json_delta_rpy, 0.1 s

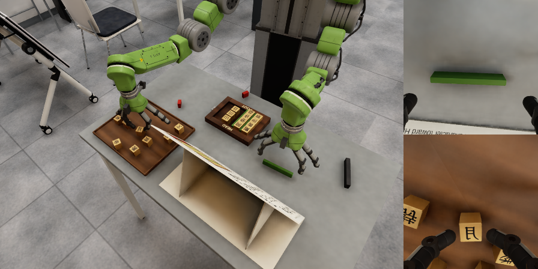R 560 -307 46, -1 0 -100, -26 97 0, 126, tips 18 -104 128, 18 104 128, -18 24 146, -18 -25 146. L 461 205 63, 0 0 -100, 4 100 0, 126, tips 18 99 131, 18 -103 128, -18 -67 147, -18 67 147. Base. Camera 986 284 782, -51 -38 -77, -53 85 -6

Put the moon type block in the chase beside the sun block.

{"right": {"position": {"x": 0.0, "y": -0.4, "z": -3.7}}}
